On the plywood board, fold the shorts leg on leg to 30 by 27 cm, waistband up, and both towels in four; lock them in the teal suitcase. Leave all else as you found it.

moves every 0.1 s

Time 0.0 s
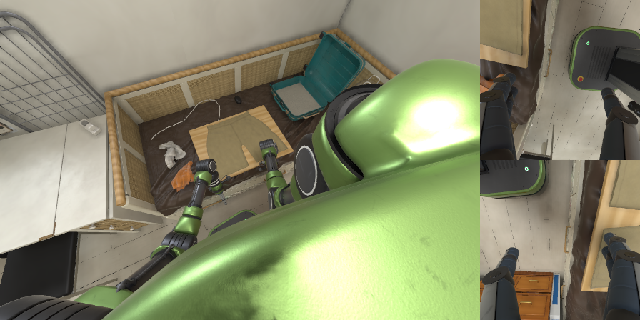C565 R545741348500600500448500586126t500425646i512574647m488574647e539651284 L469725311500600500552500414126t500575645i512426647m488426647e448648243 E469565

R500499499 L500499499
B500501497
B500503490
B501506479
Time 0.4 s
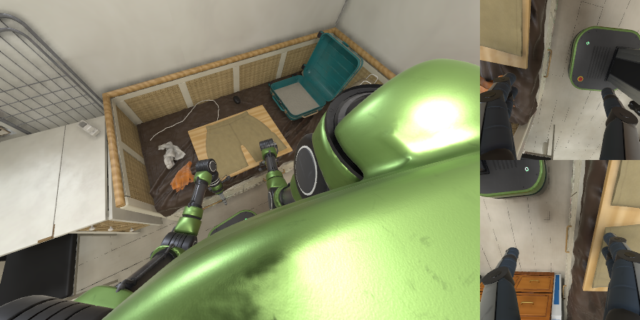C565 R546741348500600500449500586126t500425646i512574647m488574647e539651284 L469724311500600500551500414126t500575645i512426647m488426647e448648243 E469565

B502508468
B502511458
L499500499 B502514449
B503516441
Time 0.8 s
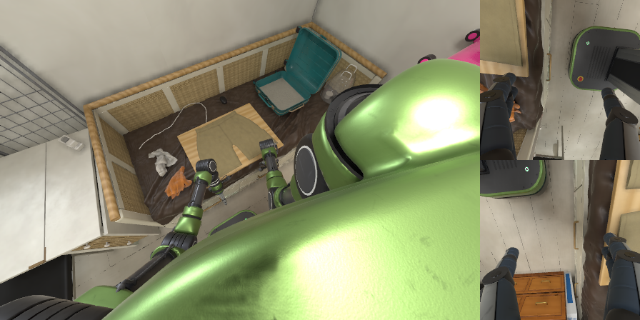C565 R547746339500600500451500587126t500425646i512574647m488574647e539656277 L470730305500600500549500413126t500575645i512426647m488426647e447653237 E469565

B504518433
B504519427
B504521422
B505522419
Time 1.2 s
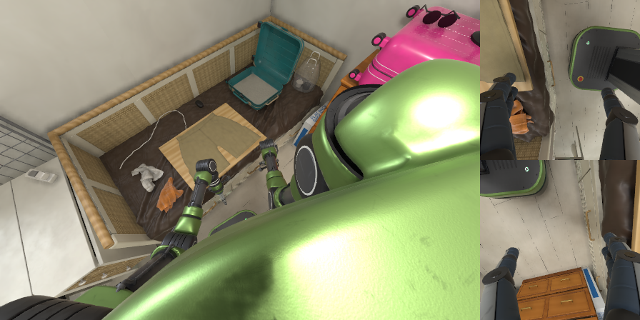C565 R546743340500600500451500587126t500425646i512574647m488574647e538653277 L468727305500600500549500413126t500575645i512426647m488426647e447650236 E469565

B505522417
B505522416
B505522417
B505522419
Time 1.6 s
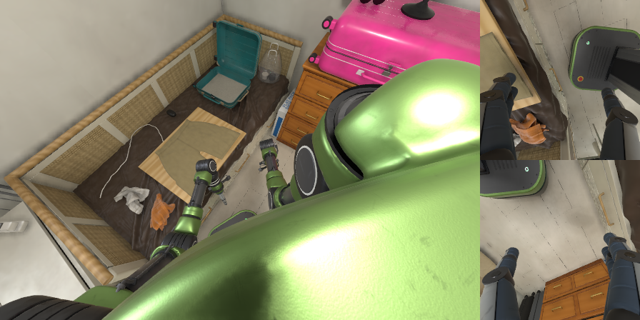C565 R546747344500600500450500586126t500425646i512574647m488574647e539656281 L469730308500600500550500413126t500575645i512426647m488426647e448654239 E469565

B505521423
B504519428
B503517435
B503515442
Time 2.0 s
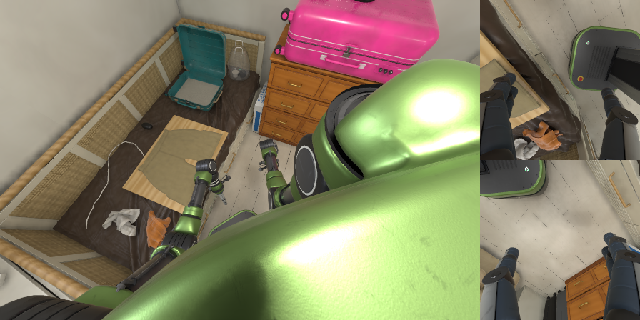C565 R549745347500600500450500587126t500425646i512574647m488574647e542655284 L472729311500600500550500413126t500575645i512426647m488426647e450653243 E469565

B503513450
B502511460
B501508470
B501505481
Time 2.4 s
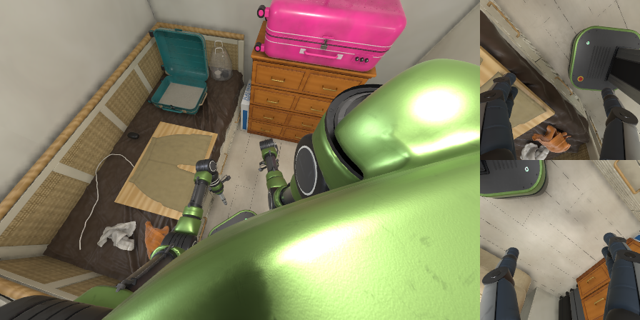C566 R544747338500600500448500586126t500425646i512574647m488574647e538656274 L467730301500600500552500414126t500575645i512426647m488426647e446654233 E469565

B500502491
hold
hold
hold
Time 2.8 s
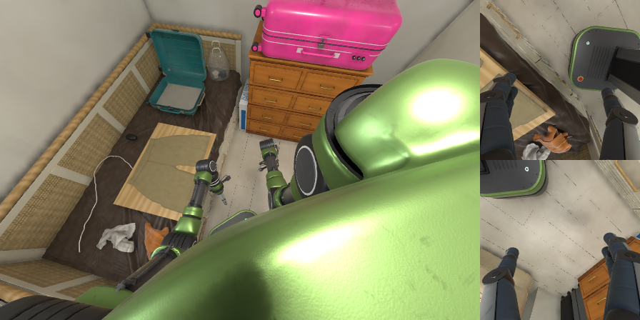C566 R543747338500600500448500586126t500425646i512574647m488574647e537656274 L467730301500600500552500414126t500575645i512426647m488426647e446654233 E469565

hold
R492499497500502501500t500503500i500497500m500497500 L492500499501496500500t500497500i500504500m500504500
R484499495500503502500t500512500i500489500m500489500 L484499498502493500500t500488500i500512500m500512500
R476499493500505503500i500488500m500488500 L476499498503489500500t500488500i500512500m500512500
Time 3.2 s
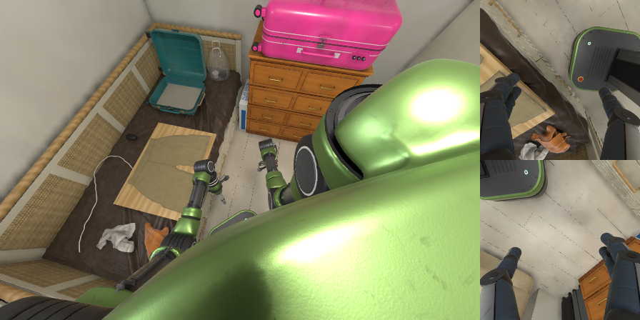C566 R542747337499600500450500586123t500429646i512569647m488569647e537656274 L465730301500600500554500416123t500571646i512431647m488431647e446654232 E469565

R472499492500506504500t500511499i500489499m500489499 L472499498504487500500t500489500i500511500m500511500
R469499491500507504500t500510499i500490499m500490499 L470499498504486500500t500489500i500511500m500511500
R467500490500507505500t500511500i500489500m500489500 L468500498504485500500t500489500i500511500m500511500
R464500490500507505500t500512500i500488500m500488500 L466500498504484500500t500489500i500511500m500511500
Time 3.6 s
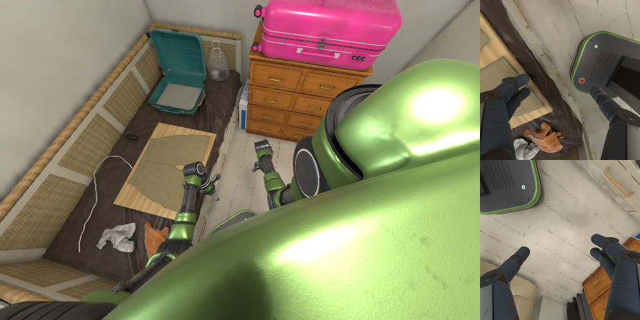C566 R531747335495600500457498590091t500445645i512553647m488553647e537656272 L455730301500600505568504426090t500554646i512447647m488447647e443655227 E469565

R462500489499508505500t500513500i500487500m500487500 L464500498505483500500t500489500i500511500m500511500
R460500489499509506500t500512500i500488500m500488500 L461500497505481501500t500489500i500511500m500511500
R459500488499509506500t500512500i500488500m500488500 L459499498505481501500t500489500i500511500m500511500
R457500488500509506500t500512500i500488500m500488500 L458499497505480501500t500489500i500512500m500512500
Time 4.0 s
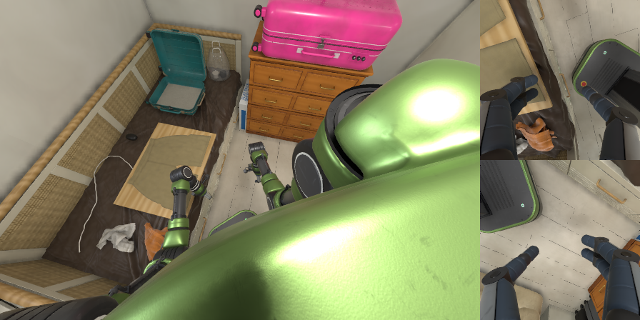C566 R518747332489599500466496594062t500460646i512539647m488539647e537656271 L442730301498600510581507442065t500542646i512460647m488460647e442656222 E469565

R456499487500509506500t500507500i500494500m500494500 L457499498506479500500t500497500i500501500m500501500
R454499487500510507500t500502500 L455500497506478500500t500492498i500506499m500506499
R453499487500511507500t500506499i500496499m500496499 L454500498506478501500t500497500i500504500m500504500
R451500487500511508500t500517496i500487498m500487498 L453500498506477501500t500492499i500507499m500507499
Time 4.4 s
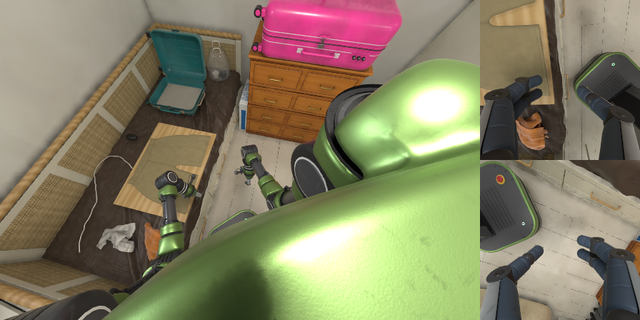C566 R503747328483598502477494597049t500467645i512533646m488533646e537656270 L428730300495599515593510464052t500535645i512466647m488466647e441656218 E469565

R450500487499511508500t500504500i500497500m500497500 L452500498506477501500t500481495i500515497m500515497
R449500486499511508500t500497501i500501501m500501501 L451499498506477501500t500496500i500503500m500503500
R449500486500511507500 L450499498506476501500t500504501i500498501m500498501
R449500486500511507500 L450499498506476501500
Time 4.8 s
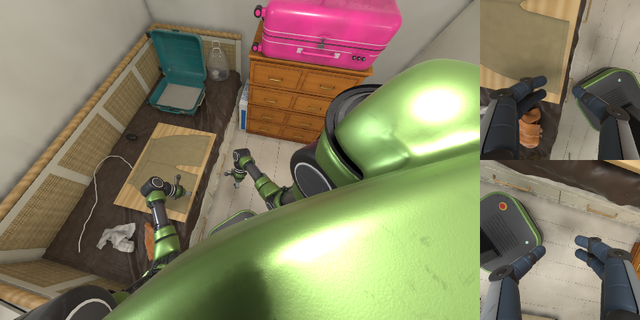C566 R486747324476597504489493599045t500468645i512531647m488531647e537656270 L412730300490598520599512490042t500529645i512471646m488471646e441656217 E469565

R449500486500511508500 L450500497506476501500
R448499486499511508500 L450500498506476500500
R448499486499511508500 L450500498507476501500
R448500487500511508500 L451499498507476501500
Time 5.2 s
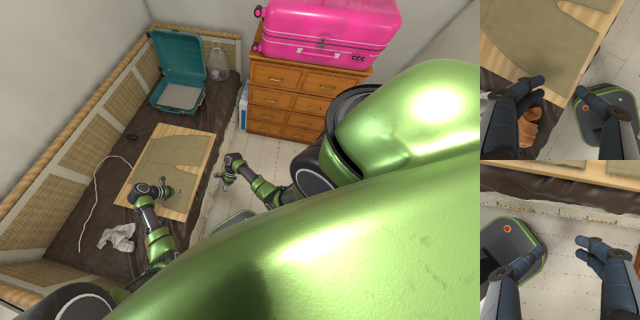C566 R470747320469595507502493600047t500468645i512531647m488531647e536656272 L396730300485596523598512517047t500533645i512469647m488469647e439656218 E469565

R449500486500511508500 L452499498506476501500
R450500487500511507500 L452499498506477501500
R451500487500511507500 L453499498506477500500
R452500487500510507500 L454500498506478501500
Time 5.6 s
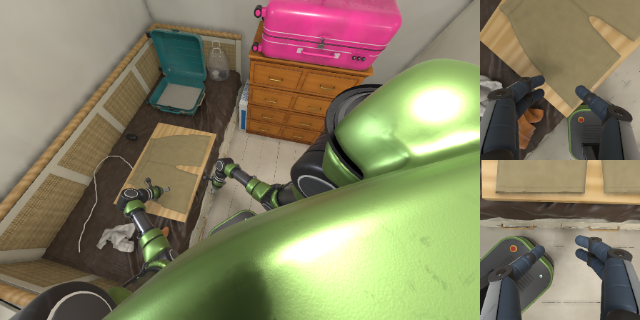C565 R460746319464593510512494599047t500468645i512531647m488531647e539655277 L387729302479595524591510540047t500533645i512469647m488469647e442654222 E469565

R454500487500510507500 L455499498506478500500
R455499488500509507500 L457499498505479501500
R457500488499509507500 L458499499505479501500
R459500489499509506500 L461500499505480501500
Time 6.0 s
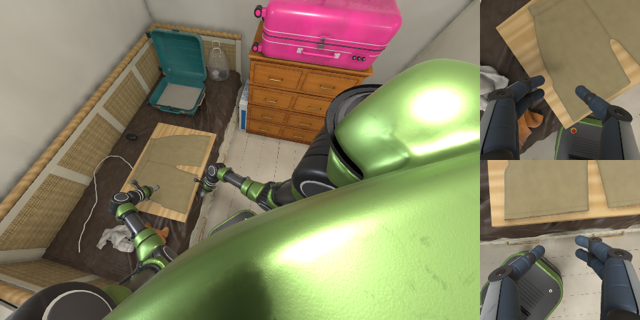C565 R446746315459590514523495597047t500468645i512531647m488531647e534654279 L373729301473593524579507561047t500533645i512469647m488469647e439654224 E469565

R460500489499509506500 L462499499505481501500
R463500489500508506500 L464499498505483500500
R464499490500507506500 L466499499504484500500
R467499490500507505500 L468499499504484501500
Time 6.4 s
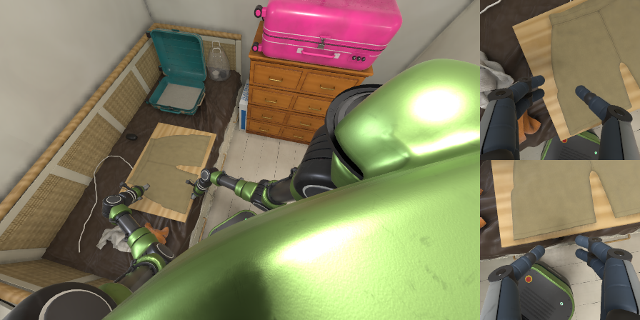C565 R431746311455587518533498594047t500468645i512531647m488531647e529653281 L359729301468592523563503577047t500533645i512469647m488469647e434653226 E469565

R469499491500507505500 L471499499504485501500
R472500492500506504500 L472499499504486501500
R475499493500506504500 L476499499503488500500
R483499495 L483499499502492500500
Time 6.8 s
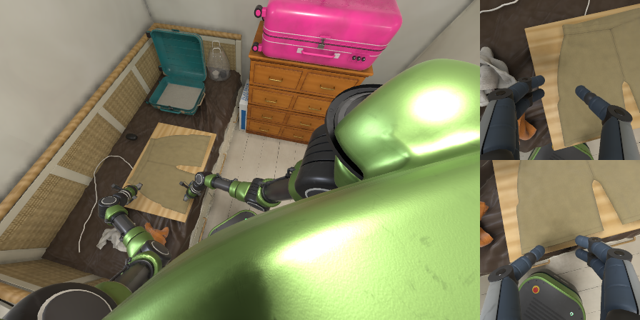C565 R422746309452585521540499592047t500468645i512531647m488531647e523652282 L350729301464591521551500586047t500533645i512469647m488469647e430652228 E469565

R491499497
hold
hold
hold
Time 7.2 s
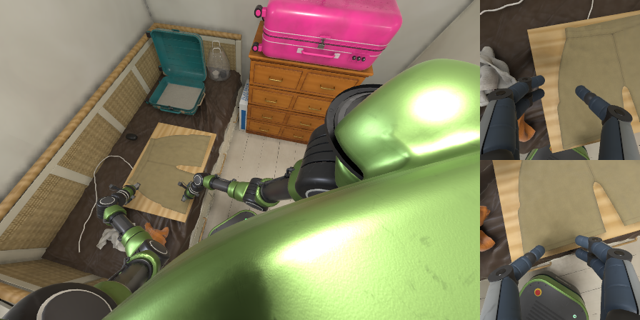C565 R421746308452585522541500591047t500468645i512531647m488531647e521652282 L349729301464591521549500587047t500533645i512469647m488469647e429652228 E469565

hold
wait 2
R502499500 L502498500
hold
hold
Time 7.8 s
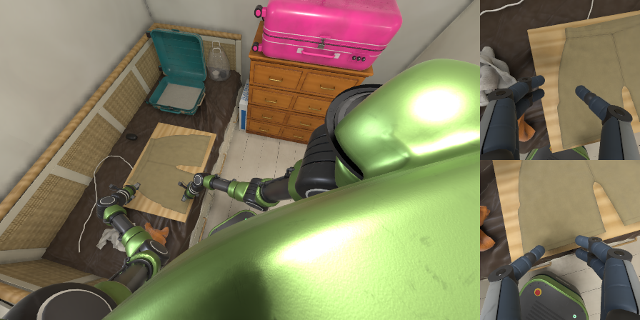C565 R421746309452585522541500591047t500468645i512531647m488531647e521652282 L349729301463591521549500587047t500533645i512469647m488469647e429652228 E469565

hold
hold
R501498499
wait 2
R501499500e501505500 Le501505500
